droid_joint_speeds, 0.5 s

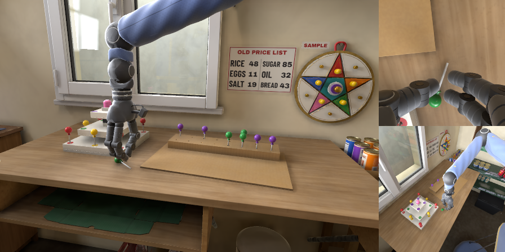R joints 100 38 -116 126 -70 -4 10, 581 -159 899, -1 0 -100, -97 25 1, 8, tips 0 -15 176, 15 18 178, -15 14 178. Torso joints 741. Base. Camera -104 -498 1196, 95 17 -26, 19 -98 2

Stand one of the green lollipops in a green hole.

[0.04, -0.06, 0.07, -0.04, -0.04, 0.10, 0.66, 0.82, 0.000, -0.010, 0.001, 0.000, 0.000, 0.000, 0.000, 0.012, 0.000, 0.000, 0.000, 0.000, 0.000]
